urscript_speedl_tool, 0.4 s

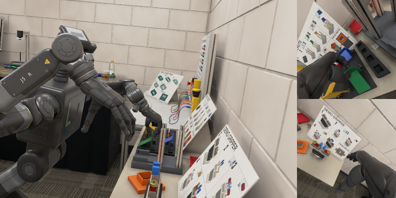R -83 228 653, 0 100 0, 99 0 -10, 96, tips 15 -12 123, 21 106 124, 4 106 125, -13 107 122, -28 104 102. L 65 449 1317, 2 98 21, -100 0 9, 10, tips 15 -36 124, 24 -60 125, 6 -61 125, -10 -40 65, -21 -39 59. Base. Camera 524, 2 20 98, 100 -10 0

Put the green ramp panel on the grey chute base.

speedl(in_tool([0.000, 0.000, 0.000, 0.00, 0.00, 0.00]), a=5) # right
rq_move(0) # right
set_thumb([0.000, 0.000, 0.000]) # right
set_index([0.000, 0.000, 0.000]) # right
set_middle([0.000, 0.000, 0.000]) # right
set_ring([0.000, 0.000, 0.000]) # right
set_little([0.000, 0.000, 0.000]) # right
speedl(in_tool([-0.001, 0.001, 0.002, 0.00, 0.00, 0.00]), a=5) # left
rq_move(235) # left
set_thumb([0.000, 0.004, 0.003]) # left
set_index([0.000, 0.007, 0.000]) # left
set_middle([0.000, 0.007, 0.002]) # left
set_ring([0.000, 0.001, 0.004]) # left
set_little([0.000, 0.000, 0.005]) # left
set_base([0.000, 0.000, 0.000])
